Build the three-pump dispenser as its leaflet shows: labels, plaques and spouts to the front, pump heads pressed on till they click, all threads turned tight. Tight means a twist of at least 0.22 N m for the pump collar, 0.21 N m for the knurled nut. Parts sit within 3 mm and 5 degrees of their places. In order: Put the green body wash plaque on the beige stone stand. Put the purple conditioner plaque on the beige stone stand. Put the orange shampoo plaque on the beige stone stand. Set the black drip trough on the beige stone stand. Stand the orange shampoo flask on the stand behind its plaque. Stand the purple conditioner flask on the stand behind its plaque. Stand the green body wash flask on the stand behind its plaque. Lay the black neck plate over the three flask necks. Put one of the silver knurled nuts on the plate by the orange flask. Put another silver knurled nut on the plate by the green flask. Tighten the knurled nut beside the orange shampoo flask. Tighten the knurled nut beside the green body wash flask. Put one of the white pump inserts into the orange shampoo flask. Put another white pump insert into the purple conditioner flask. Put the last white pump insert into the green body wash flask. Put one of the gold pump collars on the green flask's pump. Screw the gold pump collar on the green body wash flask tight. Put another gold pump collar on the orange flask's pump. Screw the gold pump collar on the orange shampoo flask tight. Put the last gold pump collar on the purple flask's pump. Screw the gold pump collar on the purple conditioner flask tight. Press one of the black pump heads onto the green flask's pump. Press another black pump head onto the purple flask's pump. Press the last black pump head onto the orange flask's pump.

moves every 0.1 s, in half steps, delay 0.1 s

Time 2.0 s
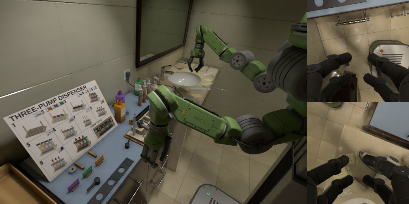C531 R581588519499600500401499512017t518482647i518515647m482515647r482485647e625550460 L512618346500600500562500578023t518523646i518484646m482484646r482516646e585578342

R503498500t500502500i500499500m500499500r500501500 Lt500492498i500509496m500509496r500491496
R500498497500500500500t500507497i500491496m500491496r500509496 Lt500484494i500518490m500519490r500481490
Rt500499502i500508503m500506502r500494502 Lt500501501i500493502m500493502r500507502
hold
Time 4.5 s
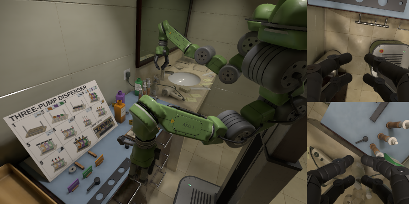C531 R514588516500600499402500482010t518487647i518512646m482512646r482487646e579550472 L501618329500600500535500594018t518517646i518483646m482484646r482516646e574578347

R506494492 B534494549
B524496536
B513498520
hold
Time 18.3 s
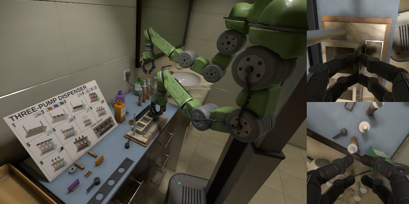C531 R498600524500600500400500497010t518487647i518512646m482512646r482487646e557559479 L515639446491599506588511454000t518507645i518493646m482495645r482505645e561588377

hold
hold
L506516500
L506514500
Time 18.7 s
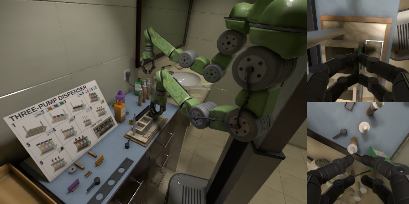C531 R498600524500600500400500497010t518487647i518512646m482512646r482487646e557559479 L515639446492600505588509454000t518507645i518493645m482495645r482505645e560587378

L504504499503502497500
L504494499507504496500
L504482499510504496500
L503472497511504498500
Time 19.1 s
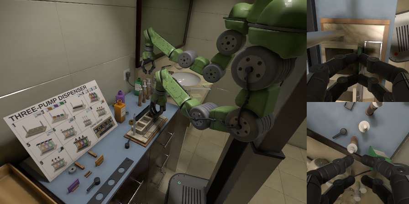C531 R498601524500600500400500497010t518487647i518512646m482512646r482487646e557559479 L516638446494599509588509453000t518507645i518493646m482495645r482505645e560588376

L502470496513504496500
L502472493510504496500
L505482490506502497500
L509494489
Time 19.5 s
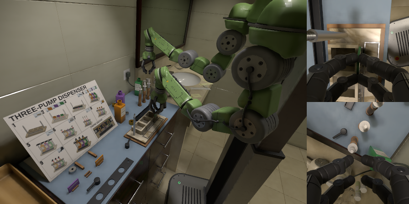C531 R498600524500600500400500497010t518487647i518512646m482512646r482487646e557559479 L516632446497599517587511451000t518507645i518493646m482495645r482505645e561587373

L507500493
hold
L503500497
hold
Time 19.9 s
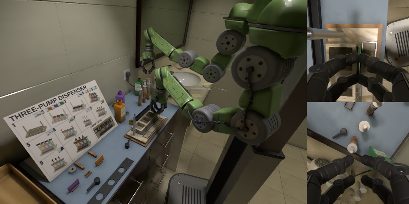C531 R498601524500600500400500497010t518487647i518512646m482512646r482487646e557559479 L517632445497599517587511451000t518507645i518493646m482495645r482505645e562587372

L502500496
L499510496503494503500
L497522497505490506500
L497524500
L497520500503498503500
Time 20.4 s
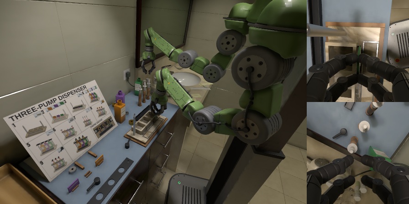C531 R498601524500600500400500497010t518487647i518512646m482512646r482487646e557559479 L516635445495598519588513455000t518507645i518493646m482495645r482505645e563589371

L497514500
L500512497
L499506496
L499502493499500501500
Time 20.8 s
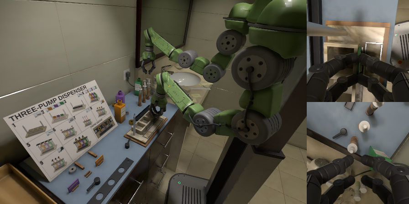C531 R498601524500600500400500497010t518487647i518512646m482512646r482487646e557559479 L516639445493598519588515456000t518507645i518493646m482495645r482505645e563590370

L503502500486498505500
L505508509476496509500
L504508510480498505500
L504514504489500497500
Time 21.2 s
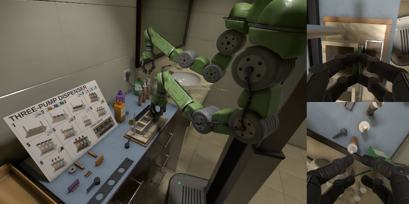C531 R498600524500600500400500497010t518487647i518512646m482512646r482487646e557559479 L515639445490599510589514456000t518507645i518493646m482495645r482505645e562589374

L504516502
hold
hold
hold
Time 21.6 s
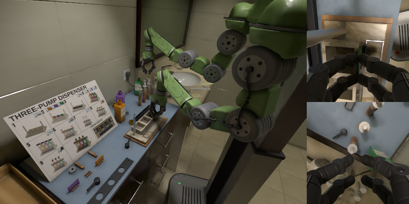C531 R498600524500600500400500497010t518487647i518512646m482512646r482487646e557559479 L515639445491599506589511455000t518507645i518493646m482495645r482505645e561587377

L506504500503502497500
L504492499506504495500
L503482500510504493500
L501474499512504495500
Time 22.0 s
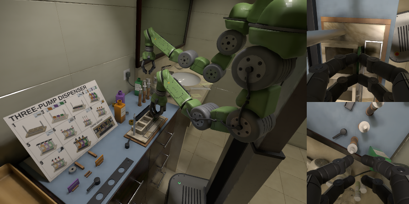C531 R498601524500600500400500497010t518487647i518512646m482512646r482487646e557559479 L516639446493599508588510454000t518507645i518493646m482495645r482505645e561587376

L502470496510506496500
L502470493510506496500
L505482490
L509494489
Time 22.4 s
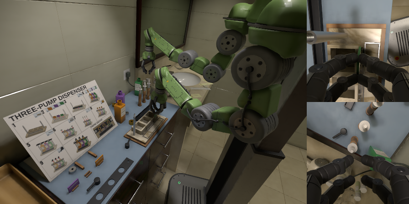C531 R498600524500600500400500497010t518487647i518512646m482512646r482487646e557559479 L516633446497599516587511452000t518507645i518493646m482495645r482505645e561587373

L509500492
hold
hold
hold
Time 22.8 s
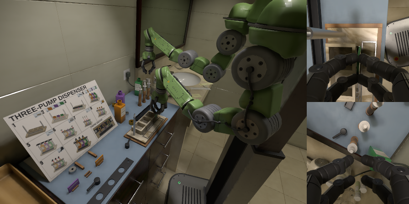C531 R498601524500600500400500497010t518487647i518512646m482512646r482487646e557559479 L517632445497599517587511451000t518507645i518493646m482495645r482505645e562587372

L500498494506494503500
L502500493508488506500
L500512494
L500522497
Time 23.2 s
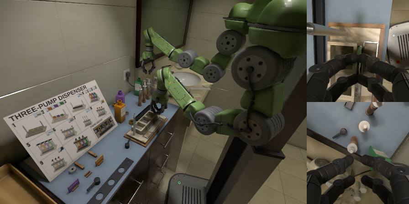C531 R498600524500600500400500497010t518487647i518512646m482512646r482487646e557559479 L517633444494598520589515456000t518507645i518493646m482495645r482505645e564588370

L496524501
L494520503
L497516500
L500512497
